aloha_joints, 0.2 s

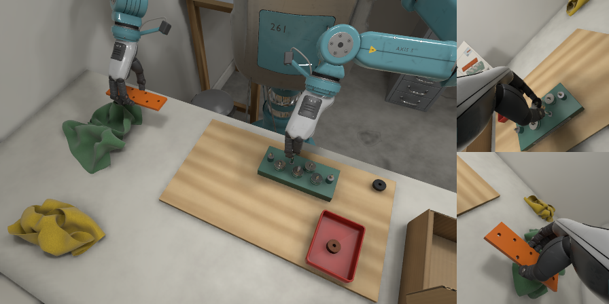R joints 96 92 -86 136 59 -70 61, 419 -373 110, 0 0 -100, 98 -18 0, 40, tips 14 19 124, 21 73 125, 4 74 125. L joints 94 30 -86 119 50 -85 79, 489 55 102, 1 -1 -100, -98 19 -1, 11, tips 15 -29 124, 15 -64 125, 7 -45 63. Torso joints 266. Base. Camera 852 28 592, -53 -19 -83, -27 96 -5
[1.649, 0.526, -1.507, 2.073, 0.881, -1.482, 1.370, 0.11, 0.015, -0.029, 0.124, 0.015, -0.064, 0.125, 0.007, -0.045, 0.063, 1.670, 1.609, -1.506, 2.382, 1.024, -1.217, 1.059, 0.41, 0.014, 0.019, 0.124, 0.021, 0.073, 0.125, 0.004, 0.074, 0.125, 0.266, 0.000, 0.000, 0.000]

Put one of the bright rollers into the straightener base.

[1.621, 0.551, -1.524, 2.084, 0.852, -1.462, 1.366, 0.00, 0.016, -0.040, 0.121, 0.017, -0.054, 0.122, 0.007, -0.044, 0.063, 1.670, 1.609, -1.505, 2.383, 1.025, -1.219, 1.059, 0.26, 0.015, 0.038, 0.120, 0.020, 0.060, 0.122, 0.004, 0.067, 0.124, 0.265, 0.000, 0.000, 0.000]
